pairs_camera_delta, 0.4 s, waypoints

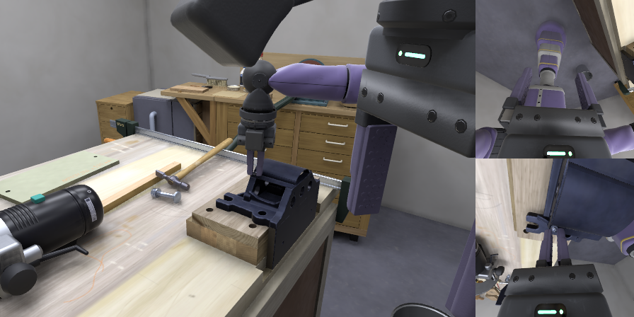R 35 20 670, -3 93 37, 98 10 -16, 7. L 85 36 164, -3 93 38, -21 -37 90, 68. Camera 1313, 3 -93 -38

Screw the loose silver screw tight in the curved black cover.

R: position x=-3 y=+0 z=+1 rotation rx=-0.3 ry=+21.7 rz=+8.9 grip=-3 | L: position x=+0 y=+0 z=+0 rotation rx=+0.0 ry=+0.0 rz=+0.1
